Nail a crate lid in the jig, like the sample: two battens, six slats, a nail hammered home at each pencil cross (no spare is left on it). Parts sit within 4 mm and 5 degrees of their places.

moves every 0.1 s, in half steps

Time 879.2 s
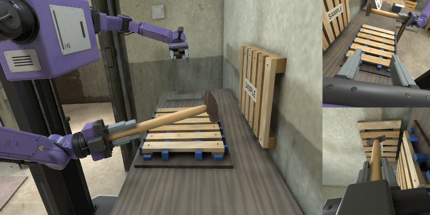C521 R481559375597483519519598490025e397510315 L522539495496537407400500505059e449491573

R473426501e492480494
hold
hold
hold
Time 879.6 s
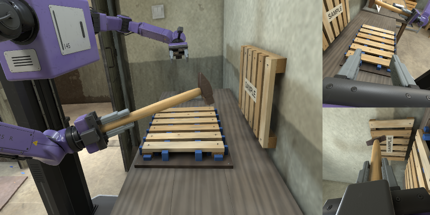C521 R479554375596479519523597491025e395506314 L522539495496537407400500504059e449491573

R497494501501500491500
R497494501
hold
R500496500502500494500
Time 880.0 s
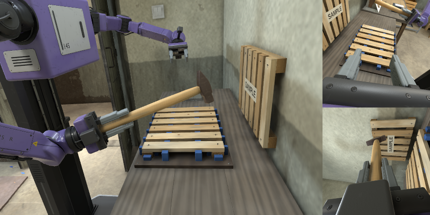C521 R479554375596477519525596491025e395507315 L522539495496537407400500504059e449491573

hold
R500496500
hold
R500498500509500494500
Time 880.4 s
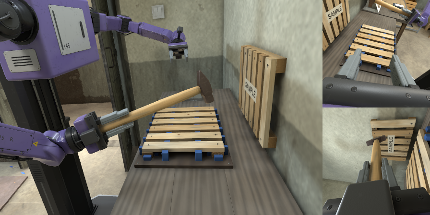C521 R479554375595477519525596491025e395507315 L522539495496537407400500504059e449491573

R501498498524498497500
R501498496536496500500
R500498493545494502500
R499498494540494501500
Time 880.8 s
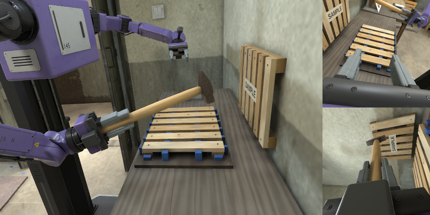C521 R479554374596476516523597509025e396508315 L522539495496537407400500504059e449491573

R499498497527496499500
R525578505510498524500
R566722516493500568500e527586531
R559700516490500561500e524580529
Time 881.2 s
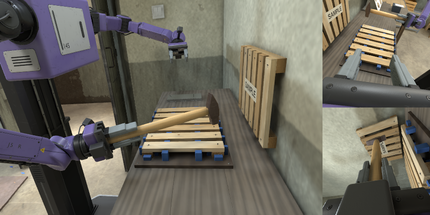C521 R484571375599495515503599515025e397512316 L522539495496537407400500504059e449491573

R499500502501500496500e496504499
R449334489509500444500e477440477
R440322488510500446500e475422469
R488464504502500482500e498494496
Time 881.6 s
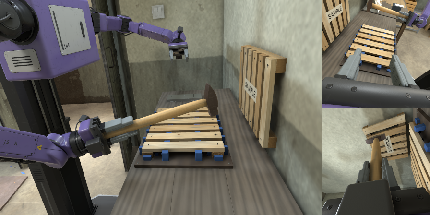C521 R480557374597479515518597517025e396510315 L522539495496537407400500505059e449491573

R552680516490500554500e524574529
R559690516489500558500e524572526
R502498501502498494500e497500498
R449336489509498444500e475438476
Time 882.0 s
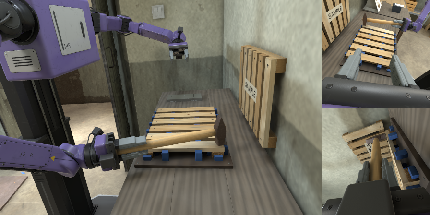C521 R485574376599496515502599515026e399519319 L522539495496537407400500504059e449491573

R440322488509498448500
R486464503502500482500
R552678516491500552500
R558690518489500558500
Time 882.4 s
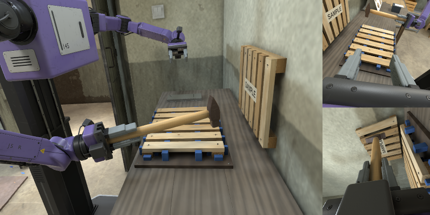C521 R484572376599495515503599514025e397513316 L521539495496537407400500504059e449491573

R501496503501498496500
R446332494509498444500
R435318489509498448500
R484458502502498482500e491490496
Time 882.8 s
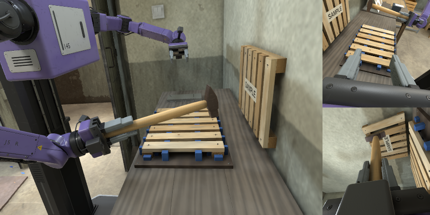C521 R479557375596479516518597517025e397510315 L522539495496537407400500505059e449491573

R555676511491500552500e518572527
R563686511491500556500e518572527
R503494499502500494500e496502499
R446332494511498442500e477440477
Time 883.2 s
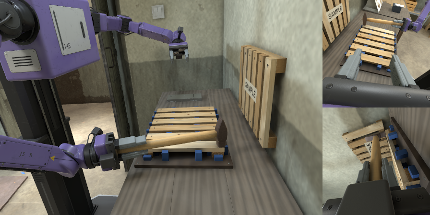C521 R485573376599496516502599515026e398519319 L523539495496537407400500504059e449491573

R435318492508498445500e473422469
R485464504502500482500
R555678511491500552500
R563688511492500558500
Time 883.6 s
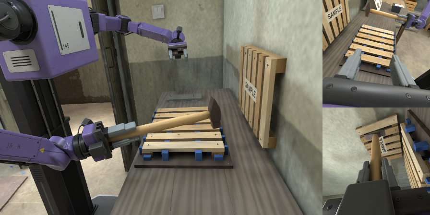C521 R484571376599495516503599515025e396513316 L521539495496537407400500504059e449491573

R503494499502500494500
R447330493511498442500
R435318492508498445500
R458382498
